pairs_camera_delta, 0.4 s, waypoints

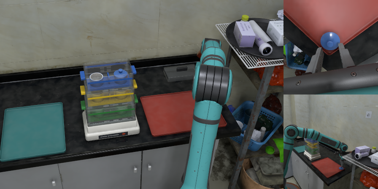R 314 -45 1762, -3 76 65, -96 -19 19, 36. Base. Camera 1893, 2 -76 -65

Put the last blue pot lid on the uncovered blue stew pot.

position x=+0 y=+28 z=+22 rotation rx=+0.1 ry=+0.0 rz=+0.0 | base forward=+0 left=+0 turn_left=+0.0
